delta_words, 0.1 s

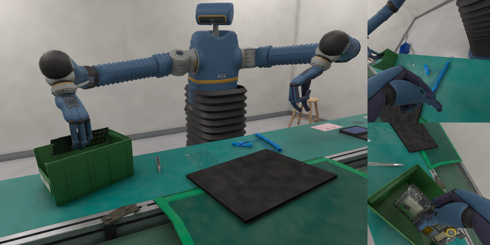R -329 241 664, -19 96 20, 65 28 -70, 1, tips 16 35 144, 23 51 141, 6 51 141, -10 52 138. L 441 209 846, 13 99 -3, 98 -14 -17, 0, tips 17 -30 144, 15 -56 142, 6 -32 79, -9 -32 71. Camera 358, -1 28 96, 100 5 0

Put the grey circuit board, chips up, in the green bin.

R left 1 down 37 away 1 tipaway 0 close 1t501514498i498491496m500497498r500499499 L open 2t498504500i500500500m500498500r500500500
